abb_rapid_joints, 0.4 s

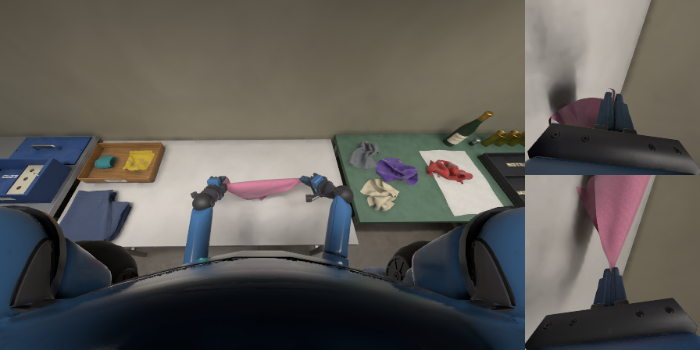R joints 17 -10 106 44 -66 21, 503 -199 198, 64 46 -61, 40 48 78, 2. L joints 0 -17 112 10 -44 -94, 503 193 197, 78 -11 -62, 62 5 78, 6. Torso joints 837. Base. Head 0 60. Camera 97 0 946, 50 0 -87, 0 -100 0
T_ROB_R: MoveAbsJ [17.1,-10.0,106.2,43.8,-66.0,20.6], vmax, fine, tool0;
T_ROB_R: g_MoveTo 1.8;
T_ROB_L: MoveAbsJ [0.4,-17.0,112.1,9.6,-43.8,-94.2], vmax, fine, tool0;
T_ROB_L: g_MoveTo 6.4;
Set_torso [836.6];
Set_base [0.0,0.0,0.0];
Set_head [0.0,60.0];

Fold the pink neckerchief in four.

T_ROB_R: MoveAbsJ [15.8,-6.4,100.3,43.3,-63.7,20.2], vmax, fine, tool0;
T_ROB_R: g_MoveTo 0.0;
T_ROB_L: MoveAbsJ [0.6,-13.1,106.7,10.5,-43.1,-95.4], vmax, fine, tool0;
T_ROB_L: g_MoveTo 7.1;
Set_base [0.0,0.2,0.0];
